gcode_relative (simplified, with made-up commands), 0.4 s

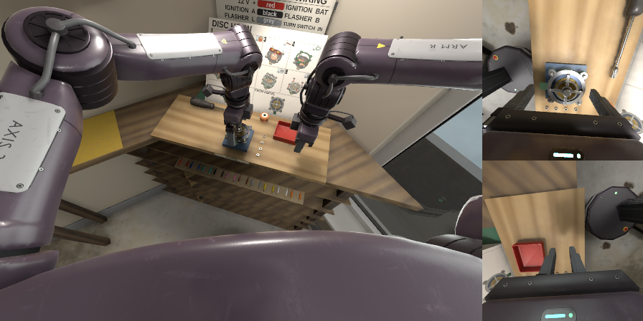R 448 -221 100, 1 0 -100, -92 40 0, 26. L 542 -34 85, 0 0 -100, 91 -41 0, 110. Base. Camera 123 -8 589, 50 -4 -86, -9 -100 0

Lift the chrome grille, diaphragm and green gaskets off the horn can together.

T1 G91 G1 X0.0 Y0.0 Z0.0 A0.0 B0.0 C0.0 S26.6
T2 G91 G1 X0.0 Y0.3 Z-16.2
